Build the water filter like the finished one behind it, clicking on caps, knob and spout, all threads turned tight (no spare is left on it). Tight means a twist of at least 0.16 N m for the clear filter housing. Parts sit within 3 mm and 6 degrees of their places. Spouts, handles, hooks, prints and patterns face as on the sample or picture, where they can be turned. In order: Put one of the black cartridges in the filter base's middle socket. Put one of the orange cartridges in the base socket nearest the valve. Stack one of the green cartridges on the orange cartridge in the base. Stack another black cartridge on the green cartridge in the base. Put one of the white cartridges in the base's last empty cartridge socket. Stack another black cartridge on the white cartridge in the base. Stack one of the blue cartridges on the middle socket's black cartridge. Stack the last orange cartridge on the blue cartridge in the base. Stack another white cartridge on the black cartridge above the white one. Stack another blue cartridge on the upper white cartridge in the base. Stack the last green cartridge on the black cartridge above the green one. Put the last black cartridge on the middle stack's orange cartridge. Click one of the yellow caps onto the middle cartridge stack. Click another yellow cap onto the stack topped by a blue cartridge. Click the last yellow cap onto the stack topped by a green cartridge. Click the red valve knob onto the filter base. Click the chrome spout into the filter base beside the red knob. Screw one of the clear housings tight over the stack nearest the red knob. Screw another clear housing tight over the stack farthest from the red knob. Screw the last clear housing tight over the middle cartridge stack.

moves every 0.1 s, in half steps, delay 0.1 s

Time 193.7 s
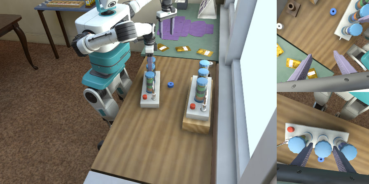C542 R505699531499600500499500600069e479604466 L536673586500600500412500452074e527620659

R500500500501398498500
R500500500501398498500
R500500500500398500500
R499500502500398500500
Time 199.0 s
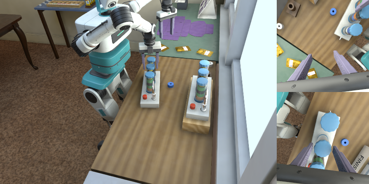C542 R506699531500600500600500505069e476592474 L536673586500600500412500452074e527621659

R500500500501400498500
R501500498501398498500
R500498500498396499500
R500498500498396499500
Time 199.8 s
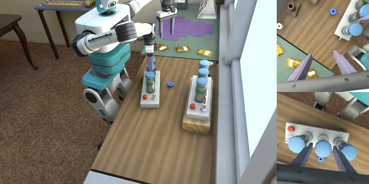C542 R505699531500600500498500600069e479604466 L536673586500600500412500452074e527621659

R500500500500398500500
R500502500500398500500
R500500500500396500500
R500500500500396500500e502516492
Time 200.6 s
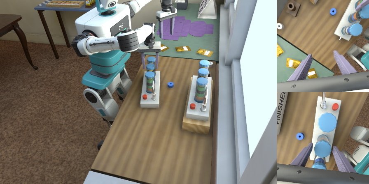C542 R506699531500600500400500499069e481613462 L536673586500600500412500452074e527620659

R500500500500398500500e501514494
R500500500500396500500
R500500500500396500500
R500500500500404500500
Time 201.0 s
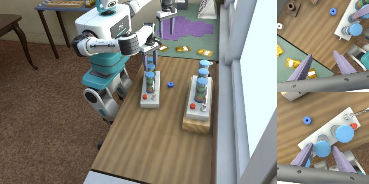C542 R505699531500600500430500428069e481617461 L536673586500600500412500452074e527620659

R500500500500442500500
R500500500500480500500
R500500500
R500500500500500500460
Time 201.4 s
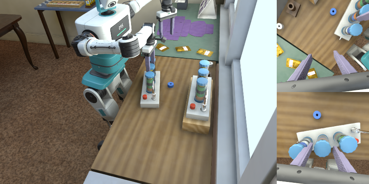C542 R506699531500600500460500408069e481619460 L536673586500600500412500452074e527620659

R500500500500502500460
R500500500500502500460
R500500500500500500460
R499500497500500500490
R499500497500500500490
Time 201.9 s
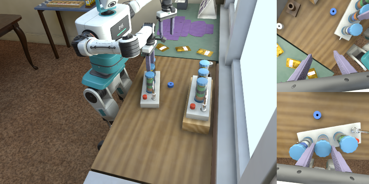C542 R506699531500600500460501408054e481619460 L536673586500600500412500452074e527620659

R498500499499508502490
R499500497499544502500e498484504
R499500497499582502500
R499500497499600502500
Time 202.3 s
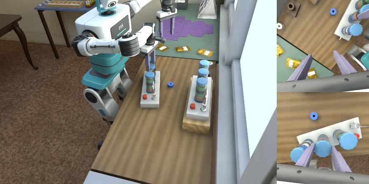C542 R506699531500600501440501420054e481618460 L536673586500600500412500452074e527620659

R499500497499604502500
R498500499499604502500
R498500499497604501500
R498500499499604502500
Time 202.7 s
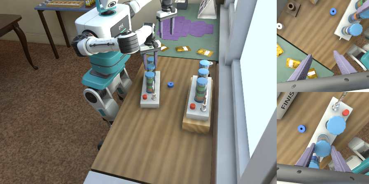C542 R506699531501600501401501485054e481615461 L536673586500600500412500452074e527620659

R499500497499604502500e498480508
R499500497499604502500
R498500499501604503500
R500500500501604503500e496474512
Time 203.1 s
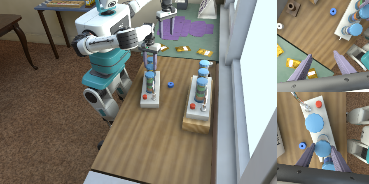C542 R505699531501600500420501560054e480611462 L536673586500600500412500452074e527620659

R501500498501604503500
R501500498501604503500
R501500498501604503500
R501500498502604501500
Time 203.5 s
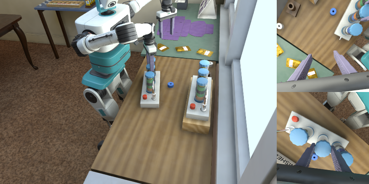C542 R505699531500600499486501599054e480605465 L536673587500600500412500452074e527620659

R501500498502604501500
R501500498502604501500
R501500498503604499500
R501500498501604498500e489468517
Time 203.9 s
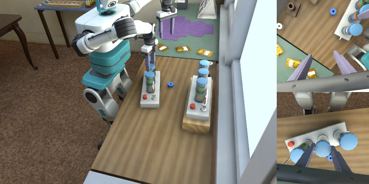C542 R505699531499600499560501580054e479601468 L536673586500600500412500452074e527620659

R501500498501598498500
R501500498501562498500
R501500498501524498500
R501500498500514500500
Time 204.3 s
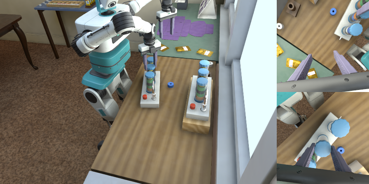C542 R505699531500600500592500539054e477596471 L536673586500600500412500452074e527620659

hold
R499500497500508500520
hold
hold
hold
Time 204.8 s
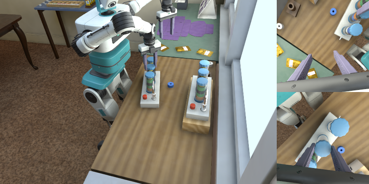C542 R505699531500600500593500538054e477596471 L537673586500600500412500452074e527620659

hold
R501500503
hold
hold
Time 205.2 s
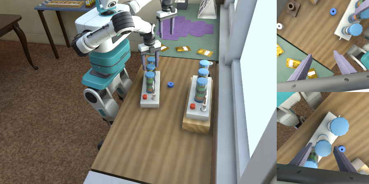C542 R505699531500600500594500535074e477595471 L536673586500600500412500452074e527620659

hold
R500490500
R499478497
R495460488
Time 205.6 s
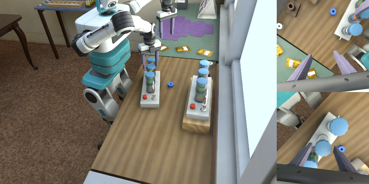C542 R505698531500600500594500535074e476595471 L536673586500600500412500452074e527620659

R489448474
R481440451
R473440433
R468442424
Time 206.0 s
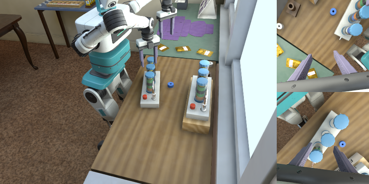C542 R502686523500600500594499535074e469590464 L536673586500600500412500452074e527620659

R468448421
R468456417
R465464413
R464474410
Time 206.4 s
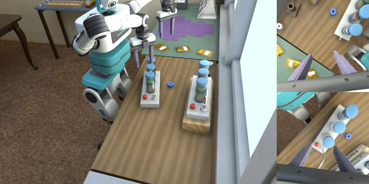C542 R495675505501600501594499535074e452589449 L536673586500600500412500452074e527621659

R463482408
R463490405e416526453
R464496403e415530459
R463500405
